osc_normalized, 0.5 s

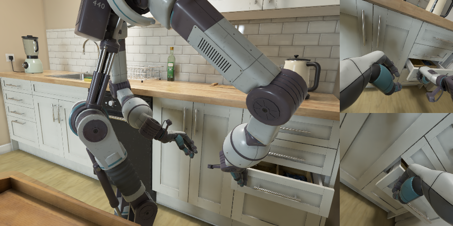R 563 -174 520, 35 -8 -93, 80 54 26, 0, tips 21 51 153, 30 65 155, 6 61 153. L 353 -26 659, 46 -55 -70, -78 -62 -2, 21, tips 22 -37 154, 30 -78 155, 6 -79 154. Base. Camera -232 -866 1128, 46 85 -25, 88 -47 3

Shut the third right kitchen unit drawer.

[0.195, 0.129, -0.001, 0.000, 0.000, 0.000, 1.00, 0.000, 0.000, 0.000, 0.000, 0.000, 0.000, 0.000, 0.000, 0.000, 0.000, 0.000, 0.000, 0.000, 0.000, 0.000, 0.65, 0.000, 0.000, 0.000, 0.000, 0.000, 0.000, 0.000, 0.000, 0.000, 0.000, 0.000, 0.000]
